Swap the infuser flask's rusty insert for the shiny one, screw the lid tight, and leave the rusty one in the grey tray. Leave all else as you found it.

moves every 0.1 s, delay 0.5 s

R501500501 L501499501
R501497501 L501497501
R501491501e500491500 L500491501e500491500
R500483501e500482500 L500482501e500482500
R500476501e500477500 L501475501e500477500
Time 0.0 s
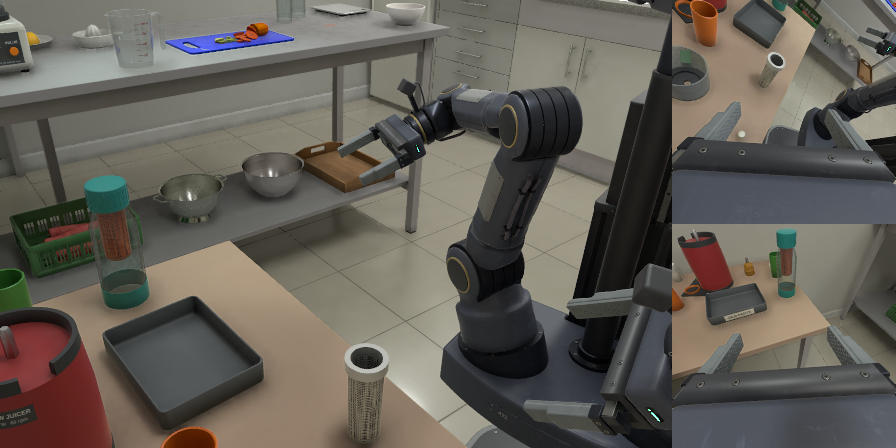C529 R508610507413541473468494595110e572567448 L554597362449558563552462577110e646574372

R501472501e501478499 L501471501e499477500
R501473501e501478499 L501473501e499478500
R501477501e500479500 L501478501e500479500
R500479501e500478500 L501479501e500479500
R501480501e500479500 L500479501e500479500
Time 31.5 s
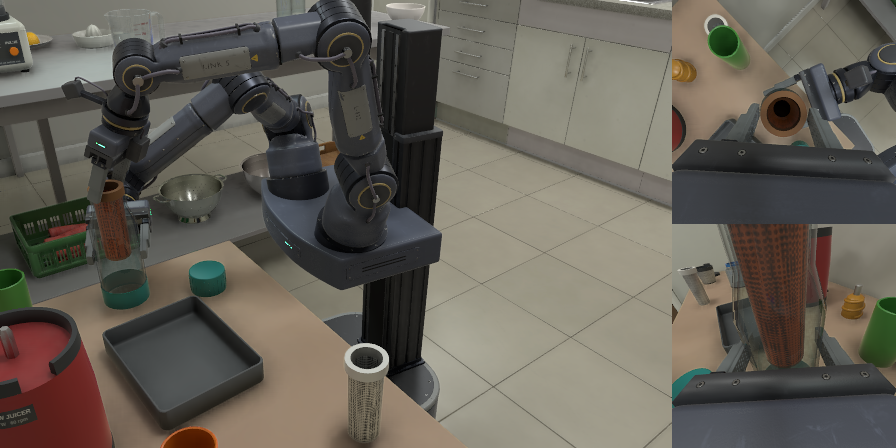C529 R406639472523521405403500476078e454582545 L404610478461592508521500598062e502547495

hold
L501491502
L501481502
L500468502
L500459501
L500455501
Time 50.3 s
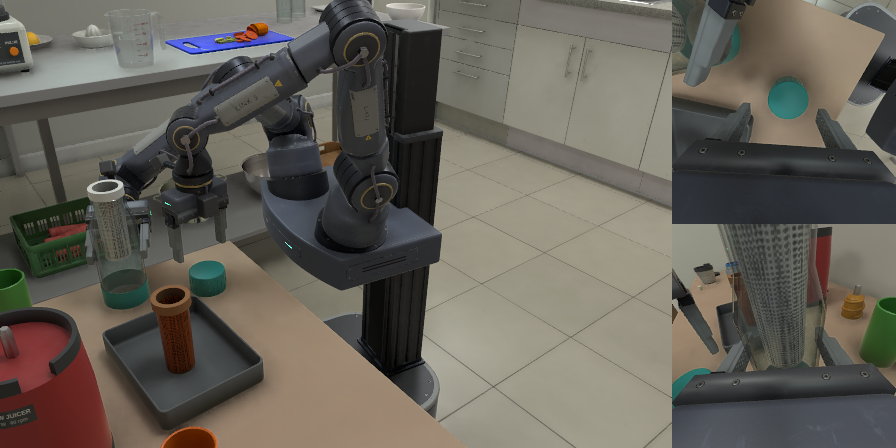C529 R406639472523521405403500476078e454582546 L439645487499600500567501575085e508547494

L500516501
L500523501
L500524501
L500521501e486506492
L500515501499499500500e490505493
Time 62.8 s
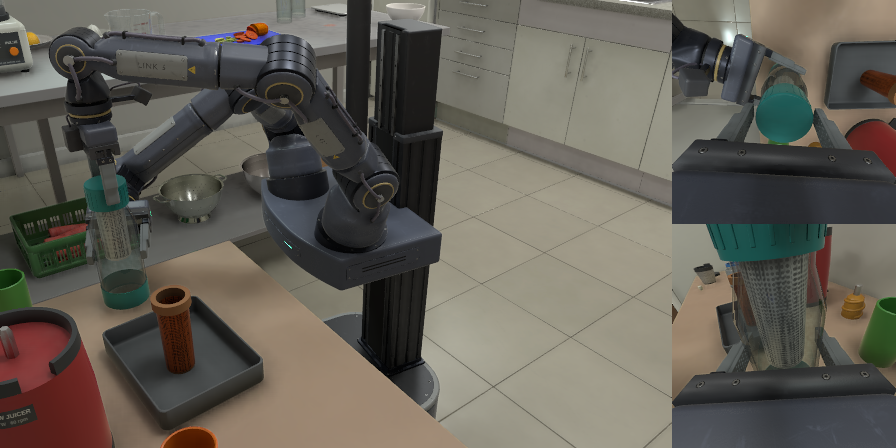C529 R406639472523521405403500476078e454582546 L404611478500600500555500416076e482560485

L501499501500500500497
hold
L500499502500500500497
L500499502
hold
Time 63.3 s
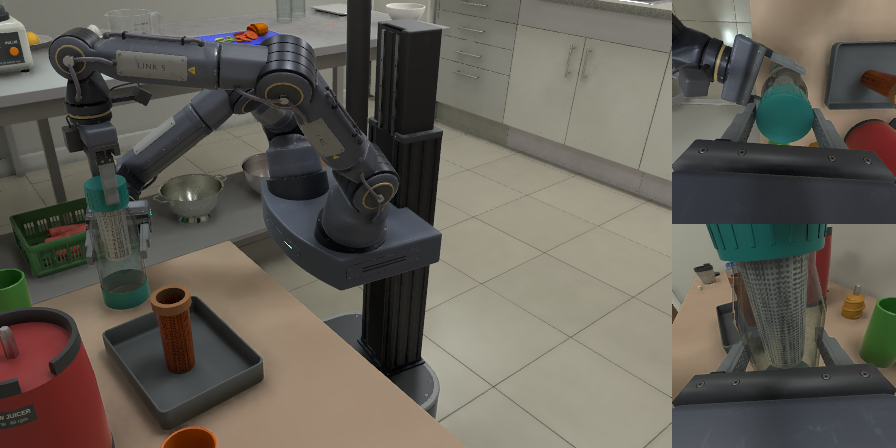C529 R406639472523521405403500476078e454582546 L404611478500600500555500416070e482560485

hold
L501499501500509500500
L501499501500520500500
L501499501500532500500
L500499502500542500500e499506492
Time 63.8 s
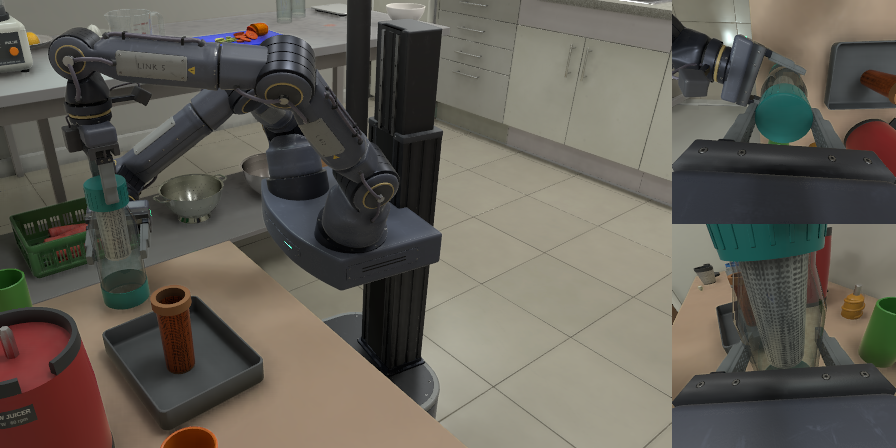C529 R406639472523521405403500476078e454582546 L404611478501600500555500416066e481560485

L500499502500549500500
L500499501500552500500
L501500501500553500500
L501499501500554500500
L500499501500553500500e498509492
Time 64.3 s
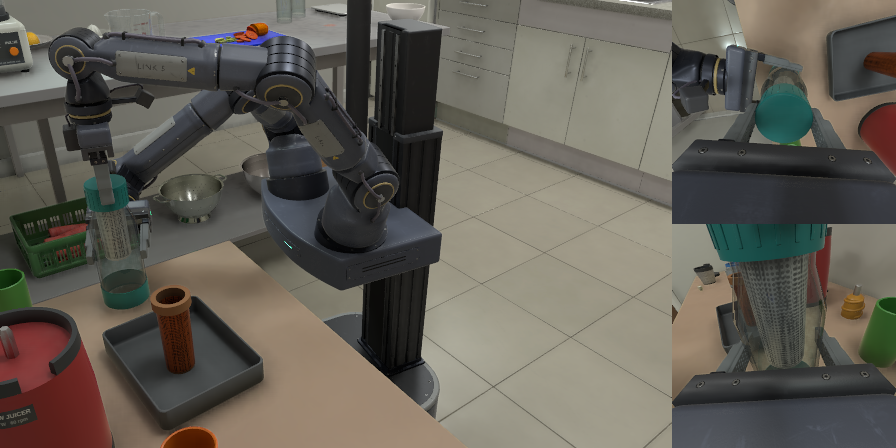C529 R406639472523521405403500476078e454582546 L404611478501600500531500405066e482561484

L500499501500554500500
L500499501500554500500
L500499502500554500500
L501500502500553500500
L501499502500554500500e498509492
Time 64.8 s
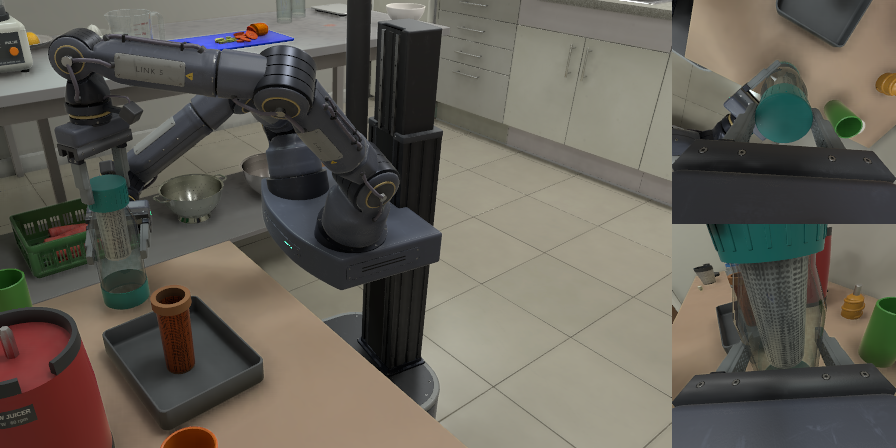C529 R406639472523521405403500476078e454582546 L404611478501600500442500418066e481563481

L501499501501550500500
L500500501501544500500
L500499501500533500500
L500499502500523500500
L500499502500513500500
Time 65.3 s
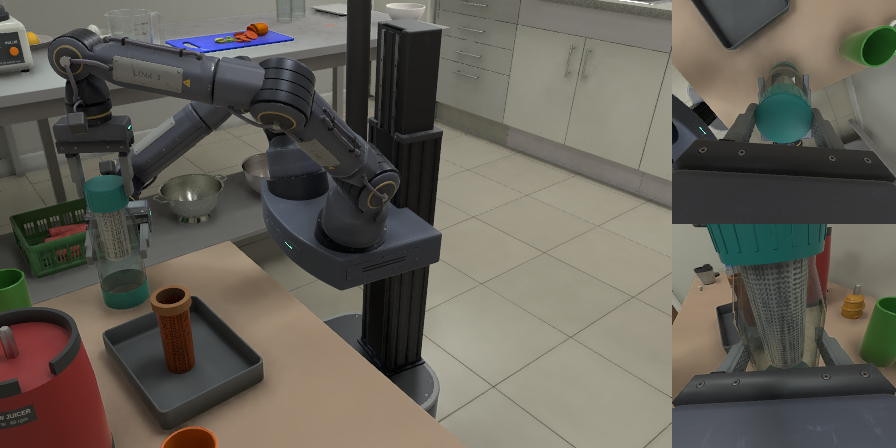C529 R406639472523521405403501476078e454582546 L404611478500600499400500501066e481567477

hold
hold
L501499501500501500490
L501499501500501500490
L501499501500501500490
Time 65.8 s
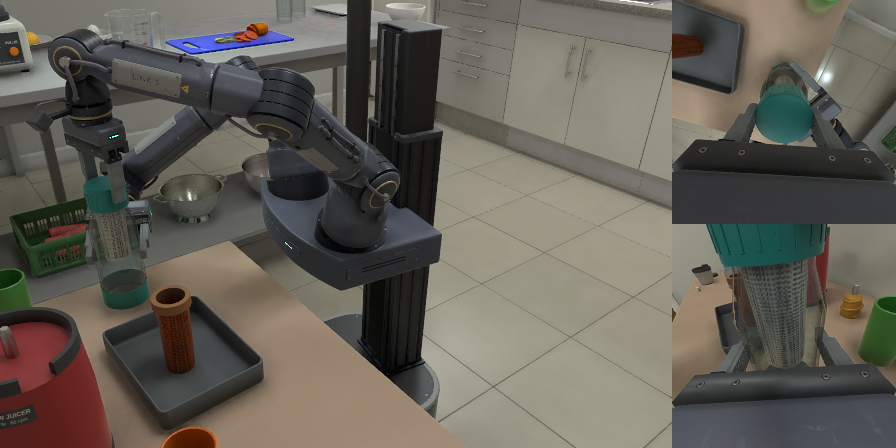C529 R405639472522521405403501478078e455582546 L404611478500600500423500564066e480570475

L500499502500502500500
L500499502500508500500
L500499502500514500500
L501499501500516500500
L502499502500517500500
L501499502500515500500
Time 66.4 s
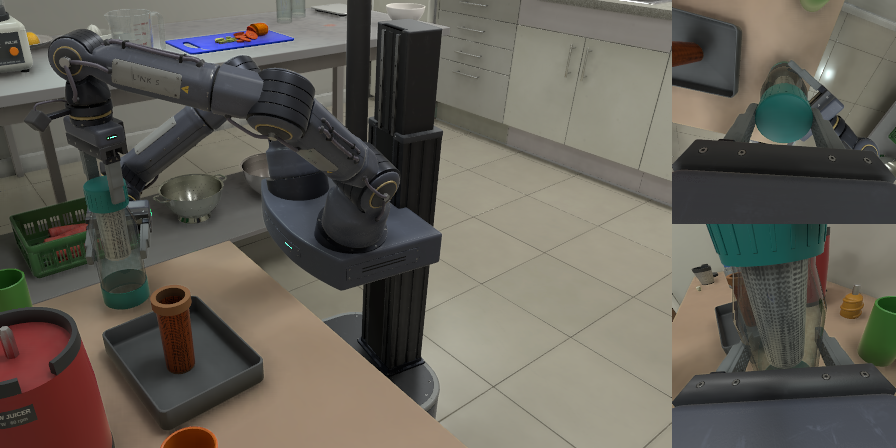C529 R405639472522521405403501477078e455582546 L404611478500600500426500567066e480570475

hold
hold
hold
R504498501499491500531 L501499502500510500524
hold
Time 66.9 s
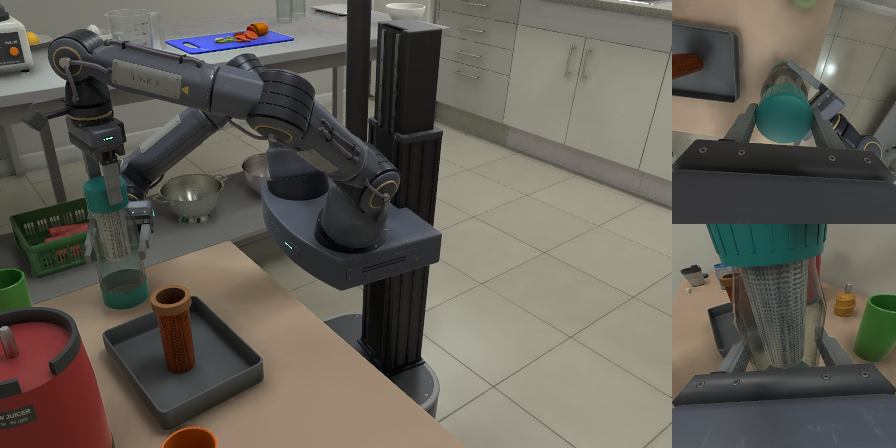C529 R405639472516521404401500484078e457581546 L404611478500600500434500575066e480570474

hold
hold
hold
hold
hold
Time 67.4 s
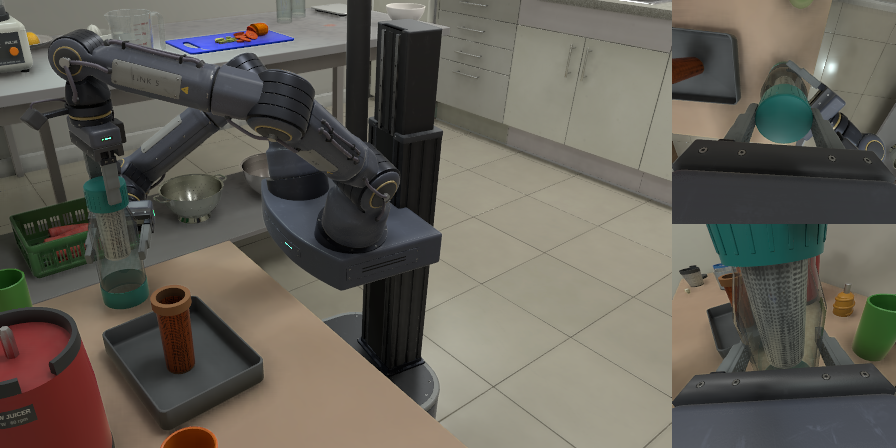C529 R405639472515521403401500485078e457581546 L404611478500600500436500576066e480570474

hold
R499499505 L501496501
R498500511 L501490501
R496498519 L501482502499500500500
R495495526 L501475502499500501500
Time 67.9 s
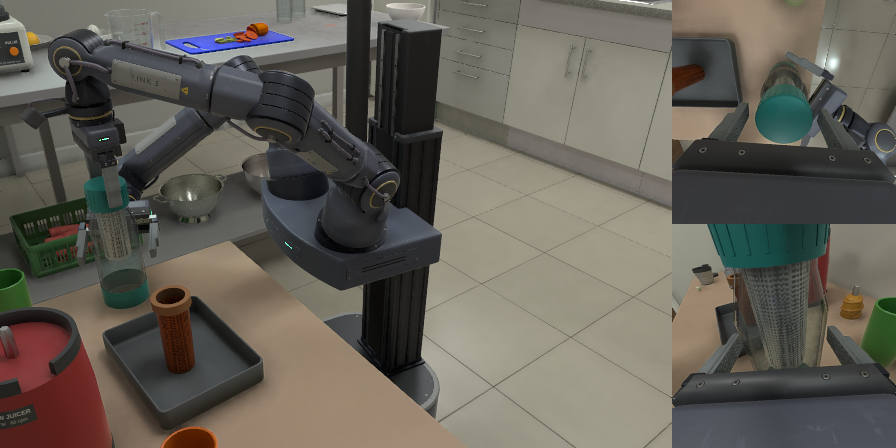C529 R406639472522520405403500477109e455582546 L404611478500600500442500581090e480570474

R493489532 L505471504498500504500
R493480535 L513468506496500508500e522485501
R493473537e498482513 L517465508495500512500
R493472536e498483513 L517465508495500513500
R493476530 L514470507496500511500
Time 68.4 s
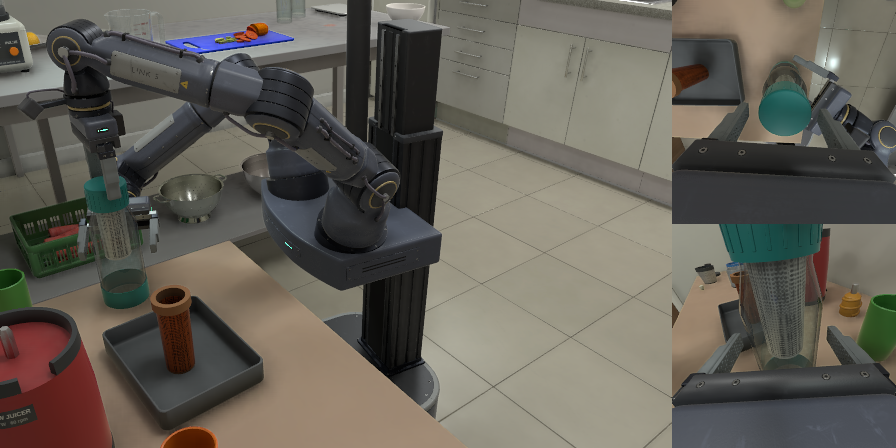C529 R404639478523520405403500477109e454581546 L404606478500600500442500582090e480569475

R495483520 L510478506497500507500
R497490511 L505488504
R499496505 L503495502499500501500
hold
R501499501 L501499501
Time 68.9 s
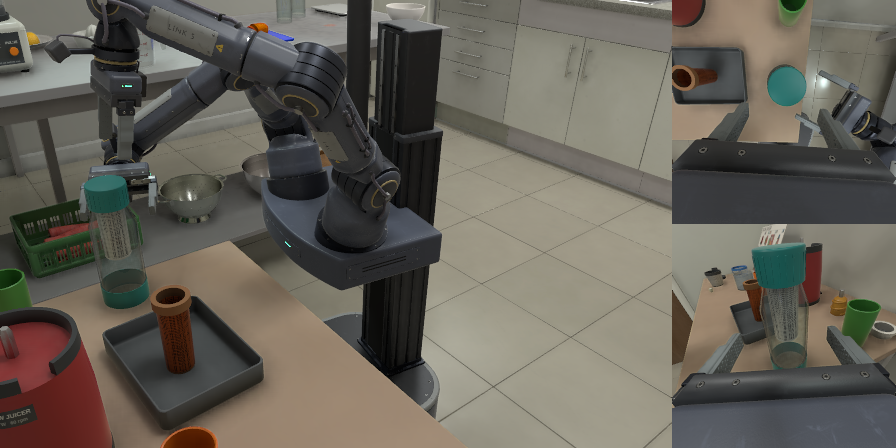C529 R400627496523520405403500477109e452572553 L411589481482598492443496582090e492561477

hold
hold
hold
L501500501
hold
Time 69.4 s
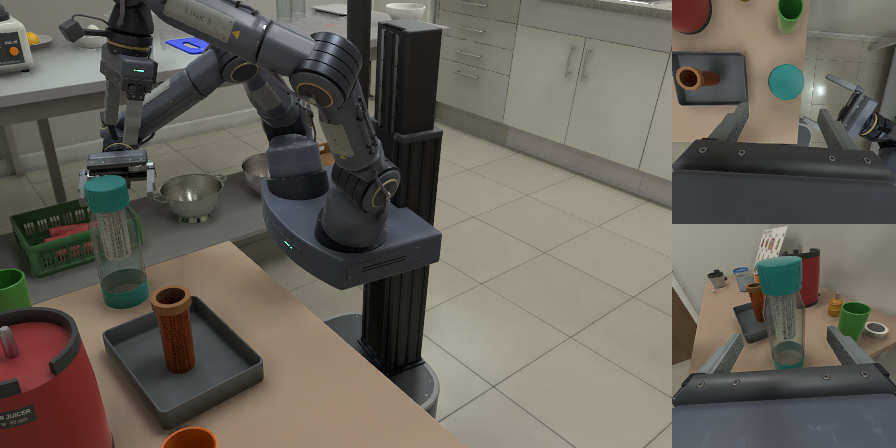C529 R399624500523520405403500477109e451569556 L413585482478597490443495582090e498558479

hold
hold
hold
hold
hold
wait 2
